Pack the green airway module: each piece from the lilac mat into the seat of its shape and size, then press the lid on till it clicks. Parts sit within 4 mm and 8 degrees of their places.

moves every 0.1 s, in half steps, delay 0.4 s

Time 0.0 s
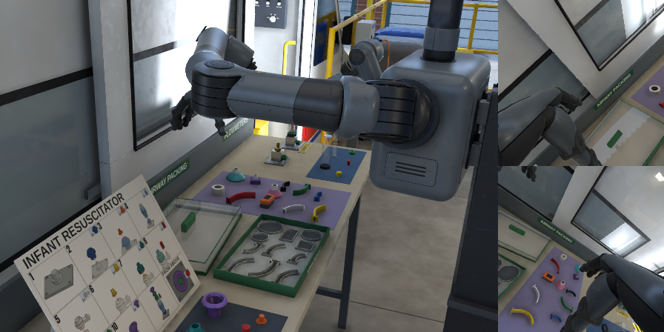C521 R560609657500600501411499547096t517487622i529606624m506607625r482607621e616632608 L474603599500600500589500454096t517513622i529394623m506393625r482393621e490554497

hold
B499500506
B497500520
L500500497 B494500539
R499498496 B491500555
R497496492 L498498491 B490499563
B490499562
B492500553
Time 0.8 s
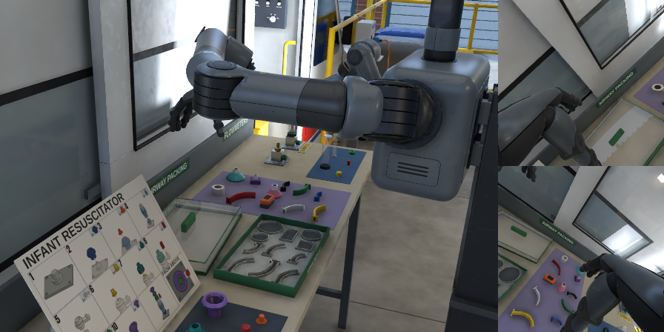C521 R557609656500600501410499544096t517487622i529606624m506607625r482607621e615632608 L472603595500600500590500457096t517513622i529394623m506393625r482393621e491554495

R502502503 B494500538
B497500519
R501502506
R503502505 L501500506
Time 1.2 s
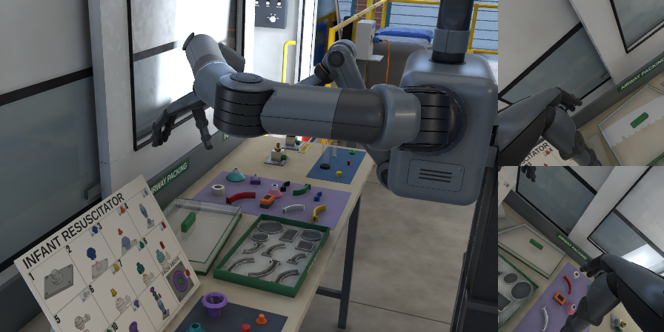C521 R538609642500600501404499527096t517487622i529606623m506607625r482607621e605632606 L466603566500600500596500473096t517513622i529394623m506393625r482393621e502554473

hold
L500500500
hold
hold
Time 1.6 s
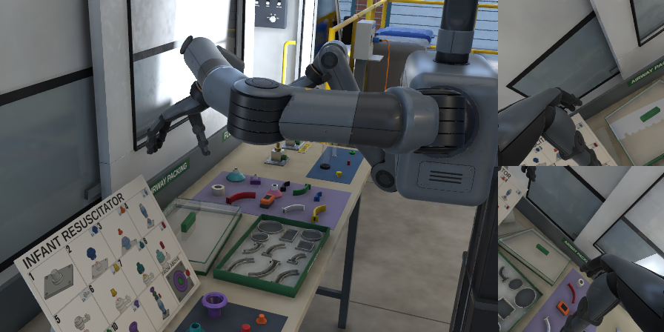C521 R533609638500600501402499522096t517487622i529606623m506607625r482607621e600632605 L465603559500600500598500478096t517513622i529394623m506393625r482393621e508554465

hold
hold
hold
Rr500497501
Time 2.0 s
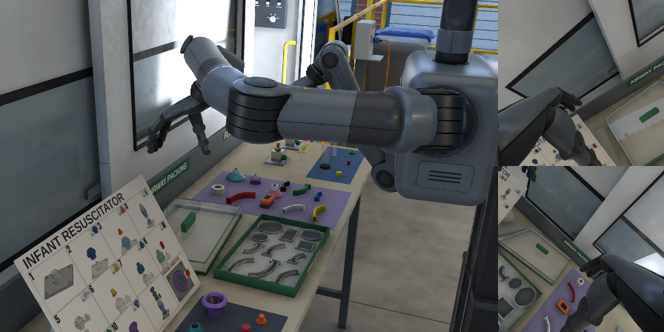C521 R534609638499600501402499522096t517487622i529606623m506607625r482607621e601632605 L465603560500600500598500478096t517513622i529394623m506393625r482393621e507554466

Rr502477499
Rr505443481
Rr505440456
Rr503460450
hold
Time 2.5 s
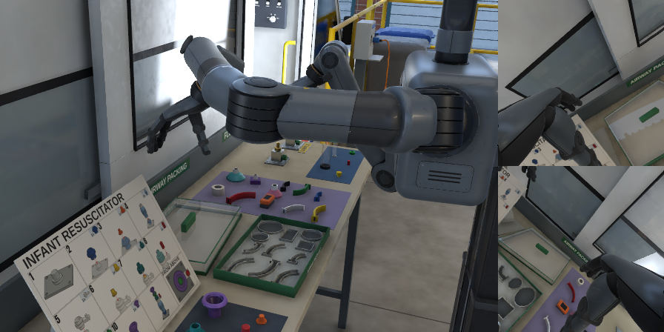C521 R534609639499600501402499522096t517487622i529606623m506607625r482606621e601632605 L465603560500600500598500478096t517513622i529394623m506393625r482393621e507554466

Rr500498487
Rr500500495
R503510501t500504501i500497501m500496500r500501497
R507542510t500509502i499491501m500491500e546508485
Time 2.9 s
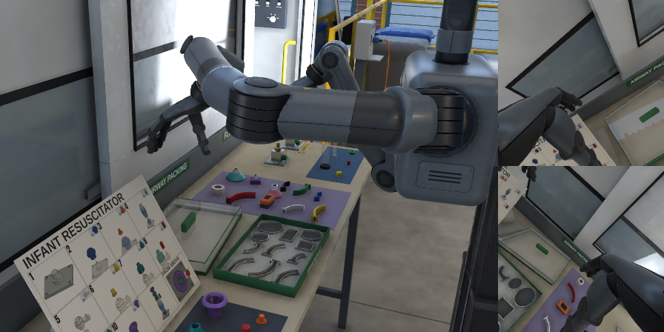C521 R534609638499600501402499522096t517487622i529606623m506607625r487541583e601632605 L465603560500600500598500478096t517513622i529394623m506393625r482393621e507554466

R512574516501500502500t500511501i499489501m500488500e585508477
R519594522t500512501i499488500m500488500r500500499e606502476
R520600524t500512500i499489500m500488500e593498467
R521602525502502504500t500512500i499488500m500488500e588490471 L501498502
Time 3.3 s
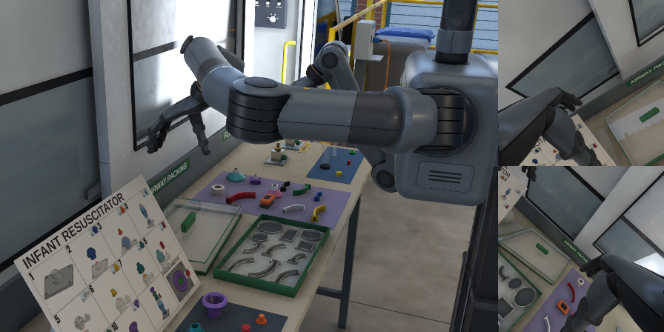C521 R534610639499600501402499522096t517488622i529605624m506606625r487540568e602632605 L465603560500600500598500478096t517513622i529394623m506393625r482393621e507554466

R522600527t500512500i499488500m500488500e578488474
R524598533502500504500t500512500i499489500m500488500e565486478
R529592537500500504500t500511500i499488500m500488500e560480491 L499500498
R539580550500502504500t500509500i499488500m500488500e552480497
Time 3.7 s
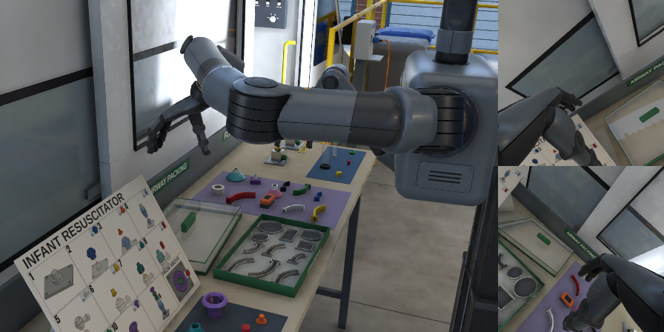C521 R537628643499600501402499522072t517502624i528590625m506591625r487540567e620633600 L465603560500600500598500478096t517513622i529394623m506393625r482393621e507554466

R547564562503502505500t500509500i499494500m500490500 L502500499
R555538574503502507500t500508500i499494500m500495500
R559526578502502508500t500503500m500497500
R558534574502502508500t500501500i500498500
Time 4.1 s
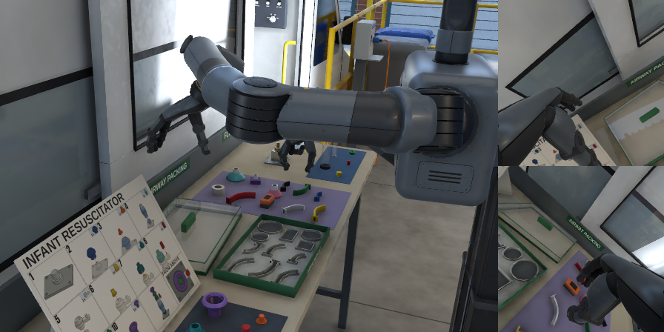C521 R542649650497600502403496522043t517516624i526576625m506576625r487540567e635630596 L465603560500600500598500478096t517513622i529394623m506393625r482393621e507554466

R549550565503502505500t501510497i500494498m500494498r500500499
R534558544502502504500t500502500i500499500m500499500r500500501
R519558526i500501500m500501500r500500501
R507546510t499497501m500502501
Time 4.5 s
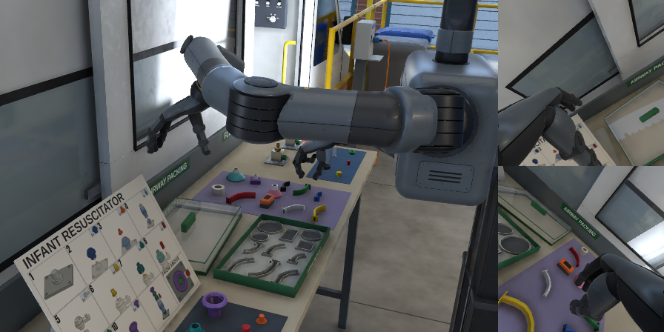C521 R553659665492600503403491524025t517525624i525567625m506567625r487540567e642626597 L465603560500600500598500478096t517513622i529394623m506393625r482393621e507553466

R501530502
R500514500
R500504500r500500499
hold
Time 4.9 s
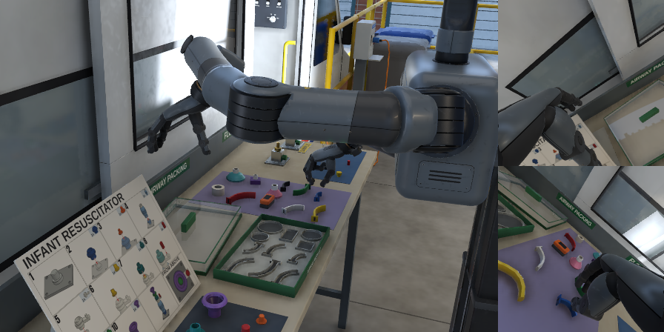C521 R561670676489599504404488525020t517529623i525565625m506565624r487540567e643625599 L465603560500600500598500478096t517513622i529394623m506393625r482393621e507554466

hold
hold
R499512498503502501500t500504500i500496500m500496500
R499522498t500505500i500495500m500495500e491508486
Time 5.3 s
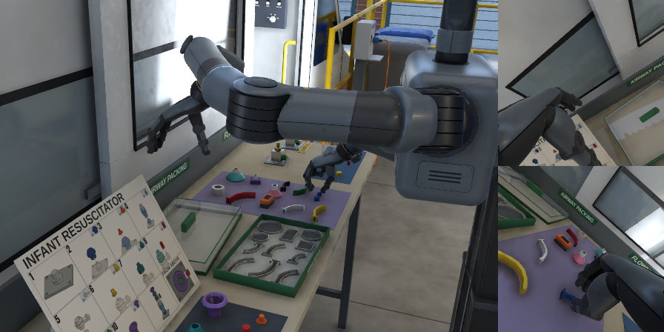C521 R561675676489599504404488525022t517528624i525566625m506566625r487540567e642625599 L465603560500600500598500478096t517513622i529394623m506393625r482393621e507553466

R499524498501502502500m500495500
R500520500t500504500i500495500m500495500
Rt500504500i500495500m500495500
R502504499t500504500i500495500m500495500
Rt500504500i499495500m500494500
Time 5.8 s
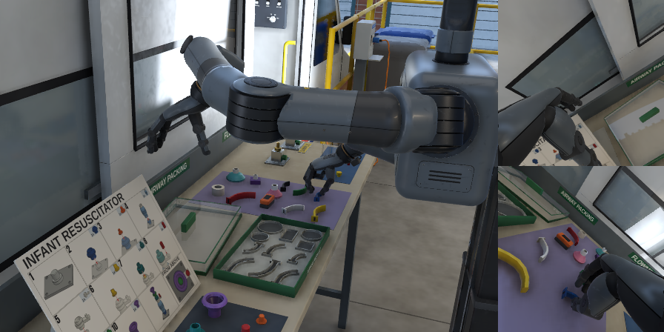C521 R561677676488599505404487525016t517530624i525563625m506563625r487540566e642626598 L465603560500600500598500478096t517513622i529394623m506393625r482393621e507554466

Rt500504500i500495500m500494500
R500500500t500501500m500498500
Rt501506498i500497499m500498498
Rt501513495i500495497m500496496r500500497
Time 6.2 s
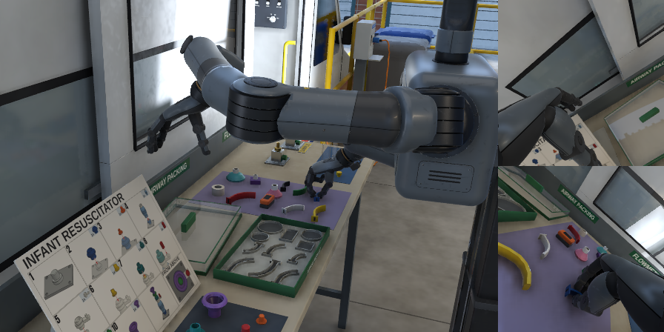C521 R561680676488599505404487526006t517535624i524558625m506557625r487540566e641627597 L465603560500600500598500478096t517513622i529394623m506393625r482393621e507554466

Rt502517494i500494497m500494496
Ri499493497r500500497
Ri499492497m500493497r500500497
R500496500r500500497
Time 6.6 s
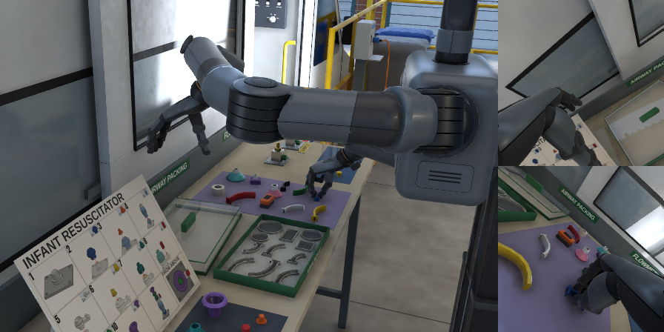C521 R561680676488599505404487526002t517536624i524555625m506554625r487540566e641627597 L465603560500600500598500478096t517513622i529394623m506393625r482393621e507554466

R500488500r500500497
R499476498
R498462486499500498500r500501497
R492454469498502496500
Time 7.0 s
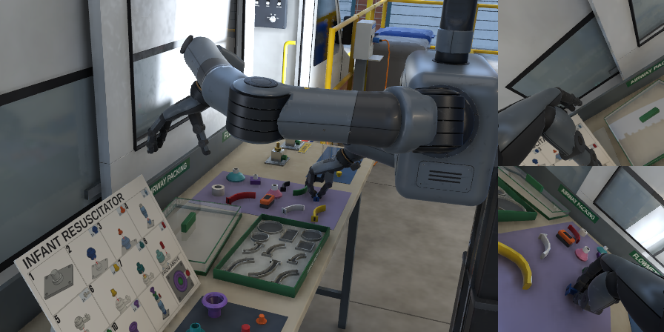C521 R561680676488599505404487526000t517538623i524555625m506554624r487540563e641627597 L465603560500600500598500478096t517513622i529394623m506393625r482393621e507554466

R484464439499506494500e518498467
R478478413498508492500r500501498e535488466
R476490398498510492500e536484465
R476498398497510493500e533482471
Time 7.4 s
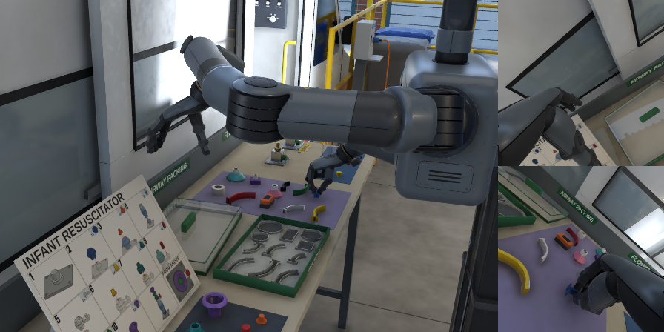C521 R561675675488599505404487526000t517538623i524555625m506554624r487541559e642626597 L465603560500600500598500478096t517513622i529394623m506393625r482393621e507554466

R474500399497510495500e530482479
R474500399497508495500e530480488
R475502397497508495500e523486487
R474500399498508496500e513492481
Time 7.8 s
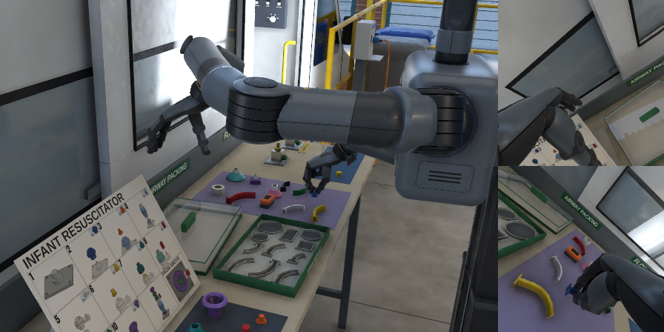C521 R557670658494600505405493531000t517538623i524555625m506554624r487542557e648624590 L465603560500600500598500478096t517513622i529394623m506393625r482393621e507554466

R474500399500510500500e510494484
R476500398500510500500e510492493
R478502398499508503500e505496487
R476500398500508504500e499500489
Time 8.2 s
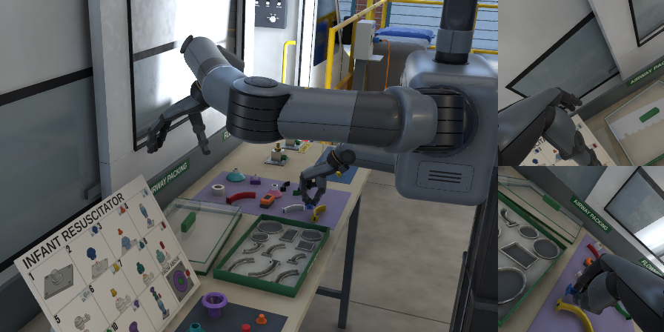C521 R551670636499600503407498538000t517538623i524555625m506554624r487542556e654621586 L465603560500600500598500478096t517513622i529394623m506393625r482393621e507554466

R476500398502510504500e496504495
R476500398503510505500e489506496
R474500399503508507500e485510492
R477500400503508507500e479514497
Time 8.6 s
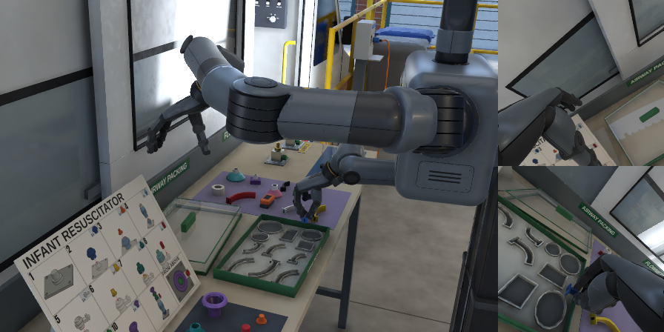C521 R546670614499600503410497544000t517538623i524555625m506554624r487542556e655620582 L465603560500600500598500478096t517513622i529394623m506393625r482393621e507554466

R480502412503506507500e477516502
R483508433503506505500e477516511
R488514457e480512509
R496518478501502502500e490506502
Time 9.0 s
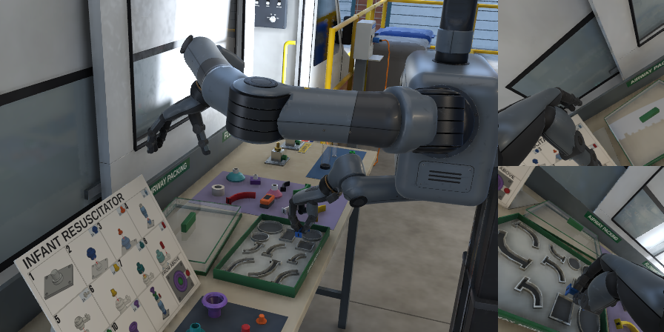C521 R541670592495600506414493550000t517538623i524555625m506554624r487542556e653621580 L465603560500600500598500478096t517513622i529394623m506393625r482393621e507553466

hold
R499504498
R500500500
hold
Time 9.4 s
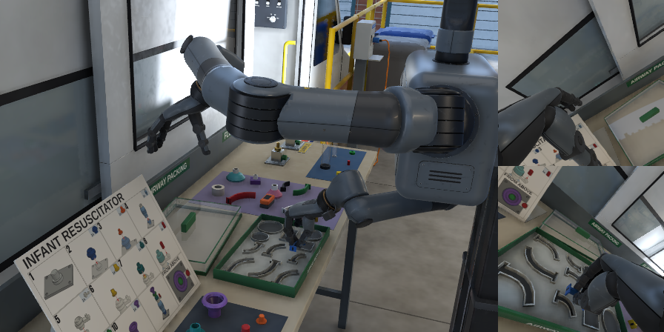C521 R537672577492599508417489554000t517538623i524555625m506554624r487542556e648624581 L465603559500600500598500478096t517513622i529394623m506393625r482393621e507553466

hold
hold
R503508501497498499500
R504516503495496498500
R504520503
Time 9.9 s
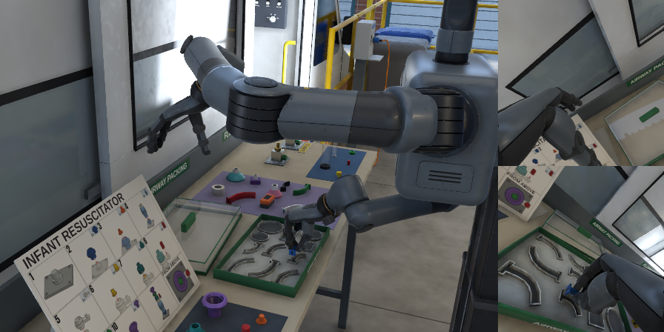C521 R537674576491599508417488554000t517538623i524555625m506554624r487542556e648624581 L465603560500600500598500478096t517513622i529394623m506393625r482393621e507553466

R501518502
R500514500
R499508498
R500504500
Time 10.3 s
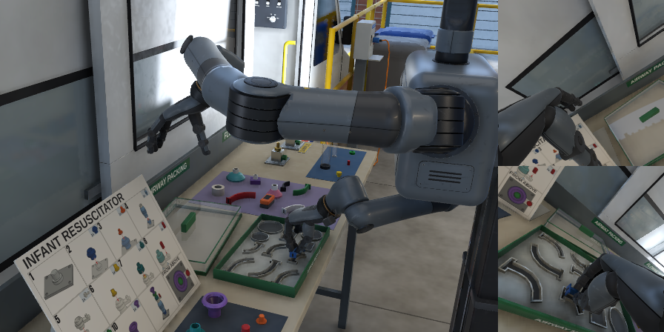C521 R537676576492600506416490553000t517538623i524555625m506554624r487542556e649624582 L465603560500600500598500478096t517513622i529394623m506393625r482393621e507553466

R500502500
hold
hold
Rt501507498i500496499m500497499
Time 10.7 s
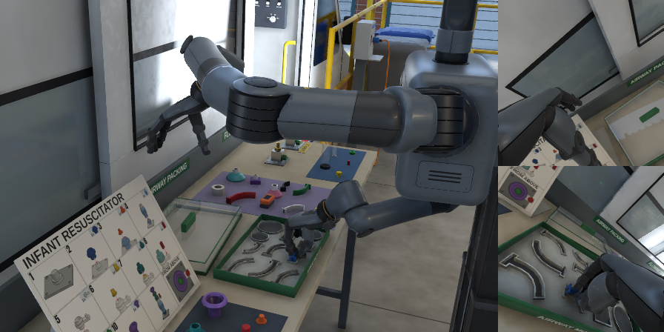C521 R537679576492600506416490553000t517538623i524555625m506554624r487542556e648624582 L465603560500600500598500478096t517513622i529394623m506393625r482393621e507553466

R500502500t500499500i500499500m500499500
Ri500501500m500501500
Rt500499500i500502500m500502500
Rt500499500i500503500m500503500
R500500500t500498500i500503500m500504501
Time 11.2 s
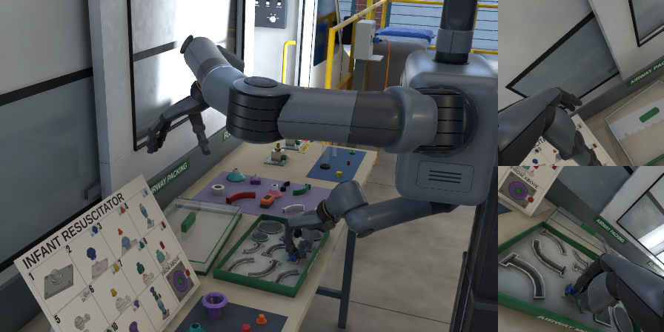C521 R537679576492600506416490553001t517537623i524556625m506554624r487542556e648624582 L465603560500600500598500478096t517513622i529394623m506393625r482393621e507553466

R500498500t500491500i501508500m500512501r500499504
R500492500t500492500i501508500m500514501r500499505
R500478500m500510500r500500506
R501466506t500498500m500502500r500499506
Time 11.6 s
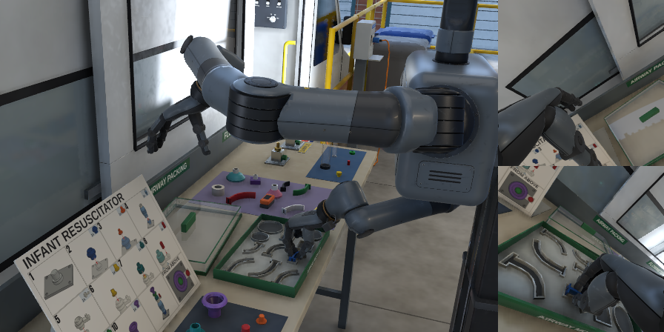C521 R537679576492600506416490553005t517535624i524558625m506555624r487542556e648624582 L465603560500600500598500478096t517513622i529394623m506393625r482393621e507553466

R500468538500506500500r500499505
R501476572500514500500
R503488594501518502500r500500502
R503496603501520502500e502498523
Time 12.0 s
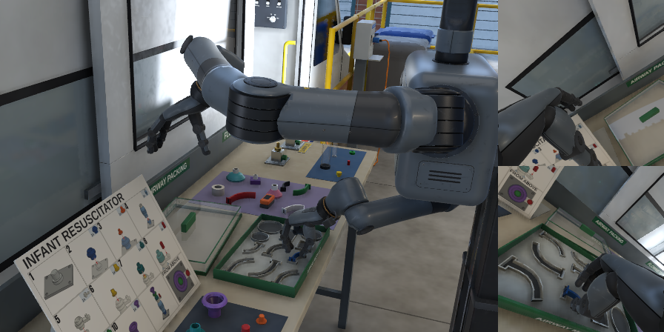C521 R537676576492600506416490553024t517527624i525566625m506568625r487541562e649624582 L465603560500600500598500478096t517513622i529394623m506393625r482393621e507553466

R502498606501520502500
R502498606503520501500
R502500607502520499500
R503500605502520499500
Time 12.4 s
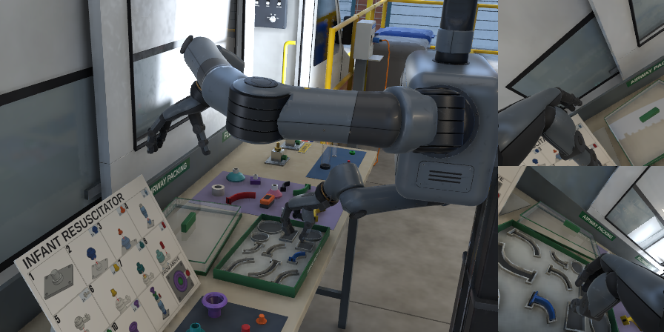C521 R538671592492599507422489561023t517527624i525566625m506567625r487540566e650623584 L465603560500600500598500478096t517513622i529394623m506393625r482393621e507553466

R502498606503520501500e486506527
R502498607503520501500e483506530
R502498607501520502500e479508530
R503498603501520502500e477508526
